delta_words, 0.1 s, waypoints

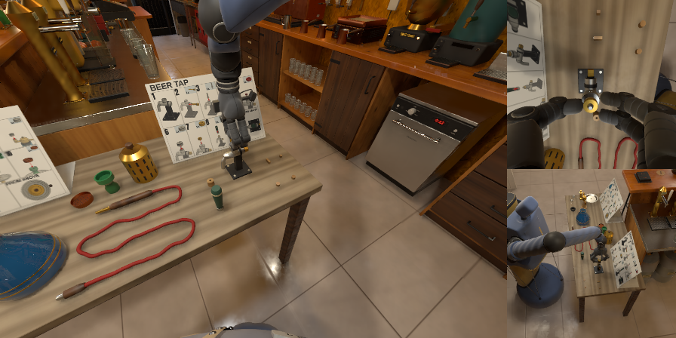R -67 398 529, 1 100 0, 44 -1 -90, 24, tips 0 -24 159, 15 22 160, -15 23 160. Head 2 45. Camera 539, 0 71 71, 100 0 0

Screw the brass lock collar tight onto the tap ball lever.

R up 1 away 1 ccw 47 open 1t500500500i500500500m500500500 E502501
